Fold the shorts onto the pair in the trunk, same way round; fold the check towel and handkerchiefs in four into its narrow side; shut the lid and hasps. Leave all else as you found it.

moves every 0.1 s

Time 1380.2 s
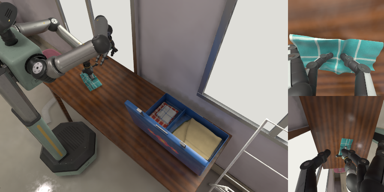C553 R437773547495600505434500425028t500476645i523602629m500522646r477602629e442684471 L381859569499600502559502419017t500520645i523400632m500486647r477397629e331738592

L497503501t500496500m500505500
Lt500496500m500505500
Lt500496500m500505500
L498502500t500496501m500505500
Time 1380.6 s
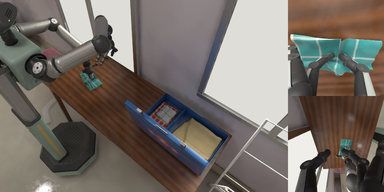C553 R436773547495600505434500425028t500476645i523602629m500522646r477602629e442684471 L381859569499600503559503420008t500516644i523400632m500490647r477397629e331738592

L498502500500500500500t500496501m500505500
Lt500496501m500506500
Lt500495500m500506499
Lt500494500m500507499
Lt500496499m500506498
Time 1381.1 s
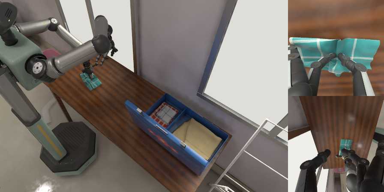C553 R437773547495600505434500425028t500476645i523602629m500522646r477602629e442684471 L381859569499600502559503419002t500513646i523400632m500493648r477397629e331738592

Lt500492497i500500499m500514494r500503503
L498502500t500487494i500503503m500521489r500506505
Lt500486493i500506505m500522488r500506505
Li500506505r500506505
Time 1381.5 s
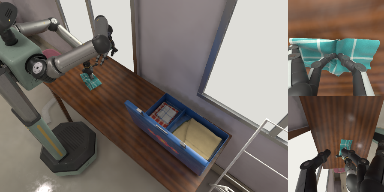C553 R437773547495600505434500425028t500476645i523602629m500522646r477602629e442684471 L381859569499600502559503419000t500512645i523404635m500495647r477403634e331738592

Li500506504r500506505
Lt500486494i500505503r500506505
L498503499i500504503r500506504
Li500506504r500504503
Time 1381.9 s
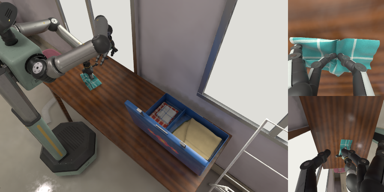C553 R436773547495600505434500425028t500476645i523602629m500522646r477602629e442684471 L381859569499600503559503419000t500512645i523410639m500495647r477410639e331738592

Lr500503502
L498502500i500502501r500504502
Lr500502501
Li500500499r500502501
Li500502501r500504502
Li500504502
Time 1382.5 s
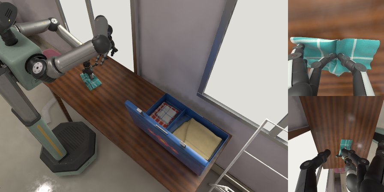C553 R437773547495600505434500425028t500476645i523602629m500522646r477602629e442684471 L381859569499600502559503419000t500512645i523415642m500495647r477414641e331738592

Li500505503
Li500504502r500504502
hold
L498503500r500503501
Li500501500r500502501
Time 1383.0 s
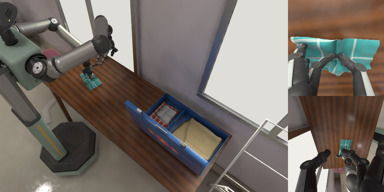C553 R437773547495600505434500425028t500476645i523602629m500522646r477602629e442684471 L381859569499600502559503419000t500512645i523420644m500495647r477419644e331738592

L497502499i500502500r500502501
Lr500502501
Li500502501
L498503500
hold
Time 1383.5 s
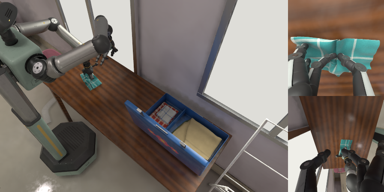C553 R437773547495600505434500425028t500476645i523602629m500522646r477602629e442684471 L381859569499600502559503419000t500512645i523422645m500495647r477422645e331738592

L498502500
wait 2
L498500499
L498496499
L498492500
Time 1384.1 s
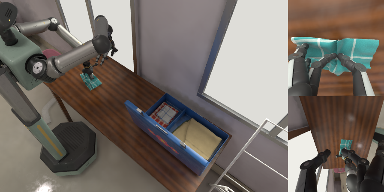C553 R437773547495600505434500425028t500476645i523602629m500522646r477602629e442684471 L381859569499600502559503419000t500512645i523423645m500495647r477422645e331738592

L498489500
L498485500
L498481500
L499478500
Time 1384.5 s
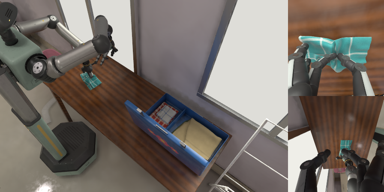C553 R437773547495600505434500425028t500476645i523602629m500522646r477602629e442684471 L381852569499600503559503420000t500512645i523423645m500495647r477422645e330734594

L499476500
L499474500500499500500
L499475499499497501500
L500473501499495500500
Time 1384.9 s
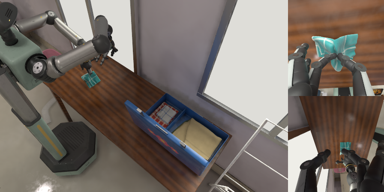C553 R437773547495600505434500425028t500476645i523602629m500522646r477602629e442684471 L381842569498600502561503421000t500512645i523423645m500495647r477422645e329727597

L500472502499493500500
L500471503499492499500
L500472503499492499500
L501474503499493500500
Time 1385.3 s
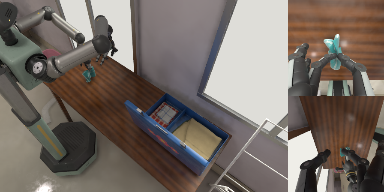C553 R437773547495600505434500425028t500476645i523602629m500522646r477602629e442684471 L381829570500600501570501428000t500512645i523423645m500495647r477422645e326720600

L501477503499492500500
L500484501499492500500
L499488501500492500500
L499490501500492500500
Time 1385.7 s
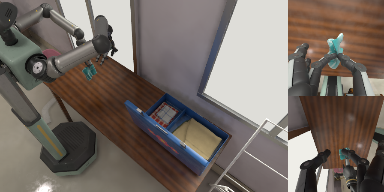C553 R437773547495600505434500425028t500476645i523602629m500522646r477602629e442684471 L382822571500600500577500436000t500512645i523423645m500495647r477422645e324716601

L499491500500492500500
L499492500500491500500
L499492500500491500500
L498492500500492500500
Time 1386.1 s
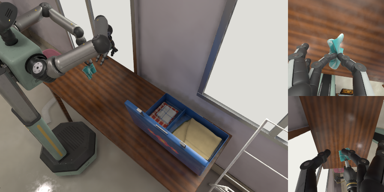C553 R437773547495600505434500425028t500476645i523602629m500522646r477602629e442684471 L382819571500600500585500447000t500512645i523423645m500495647r477422645e324715602

L498492500500492500500
L499492500500492500500
L499492500500492500500
L499492500500492500500e501494499
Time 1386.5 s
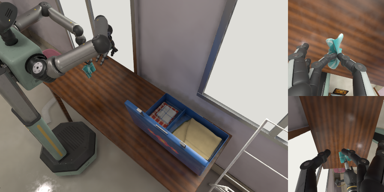C553 R437773547495600505434500425028t500476645i523602629m500522646r477602629e442684471 L382815571499600500591501459000t500512645i523423645m500495647r477422645e323714602

L499492500500491499500e500489499
L499493500500491499500e500490499
L498493500500492500500e500493500
L498492500500492500500e501495499
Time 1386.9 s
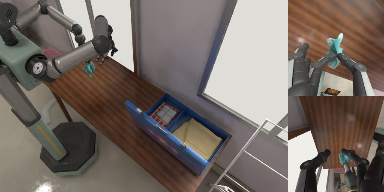C553 R437773547495600505434500425028t500476645i523602629m500522646r477602629e442684471 L382812571500600500596500472000t500512645i523423645m500495647r477422645e323710602

L498494500500492500500
L499494500500492500500
L499493501500491500500
L498494501500491500500
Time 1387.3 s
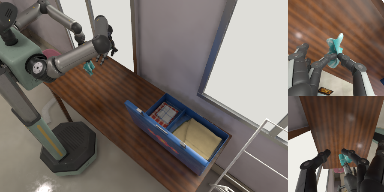C553 R437773547495600505434500425028t500476645i523602629m500522646r477602629e442684471 L382809572500600500599500485000t500512645i523423645m500495647r477422645e322709602

L498494500500491500500e500492499
L498494500499492500500e501490498
L498494500500492500500e500491499
L499494500500492500500
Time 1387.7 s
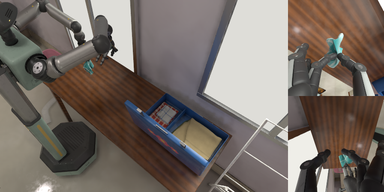C553 R437773547495600505434500425028t500476645i523602629m500522646r477602629e442684471 L382807572500600500600500498000t500512645i523423645m500495647r477422645e322705602

L498495499500492500500
L498495500500491500500
L498495501500491500500
L498495501500492500500
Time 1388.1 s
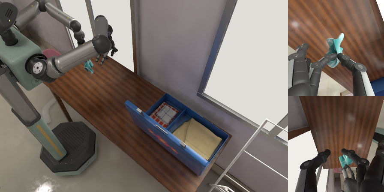C553 R437773547495600505434500425028t500476645i523602629m500522646r477602629e442684471 L382805572500600500599500511000t500512645i523423645m500495647r477422645e321705602

L498495500500492500500e500494499
L498495500500492500500e501491498
L498495500500491500500e501492498
L499496499499491500500e500495499
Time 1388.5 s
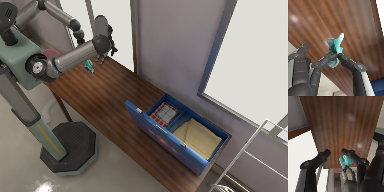C553 R437773547495600505434500425028t500476645i523602629m500522646r477602629e442684471 L382803572500600500597500524000t500512645i523423645m500495647r477422645e321702602

L498496500500492500500e500501500
L498496501500492500500e499502501
L498496501500492500500
L498496501500491500500
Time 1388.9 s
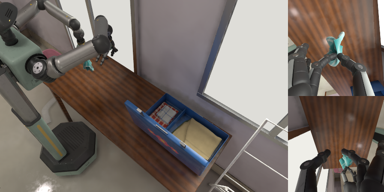C553 R437773547495600505434500425028t500476645i523602629m500522646r477602629e442684471 L382802572499600500593501536000t500512645i523423645m500495647r477422645e321701602

L498497500500491499500
L498497500500492500500e500499500
L498497500500492500500e501494498
L498497500500492500500
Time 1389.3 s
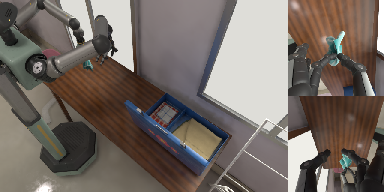C553 R437773547495600505434500425028t500476645i523602629m500522646r477602629e442684471 L382801573500600500588500548000t500512645i523423645m500495647r477422645e320700602

L498497500500492500500e501495498
L498497500500491500500
L498497500500491500500
L498498500500492500500
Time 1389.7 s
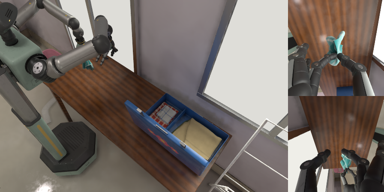C553 R437773547495600505434500425028t500476645i523602629m500522646r477602629e442684471 L381800573500600500581500559000t500512645i523423645m500495647r477422645e320699602

L498498500500492500500
L498498500500491500500
L498498500500491500500
L497498500500492500500
